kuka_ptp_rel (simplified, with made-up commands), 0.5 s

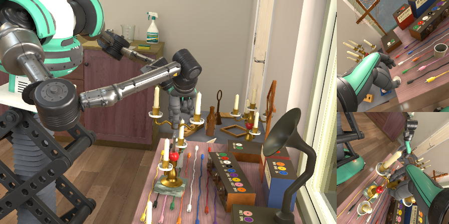R joints 60 39 -47 93 94 -88 -59, 477 -110 284, 1 0 -100, -22 97 0, 17, tips 15 30 124, 24 61 126, 6 63 126, -10 43 55, -22 42 51. L joints 22 61 -39 125 27 -68 59, 445 219 166, -2 -5 -100, -100 -7 2, 44, tips 15 -17 124, 24 -76 126, 6 -77 126, -10 -40 66, -21 -39 59. Torso joints 246. Base. Camera 657 -1238 703, -17 93 -32, 98 20 6

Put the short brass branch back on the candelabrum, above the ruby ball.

R: PTP_REL {A1 -0.01, A2 0.05, A3 0.02, A4 0.08, A5 0.02, A6 0.01, A7 0.03}
R: GRIP(1.8)
L: PTP_REL {A1 -5.00, A2 -0.66, A3 -0.87, A4 -4.04, A5 -8.89, A6 2.08, A7 6.75}
L: GRIP(45.1)
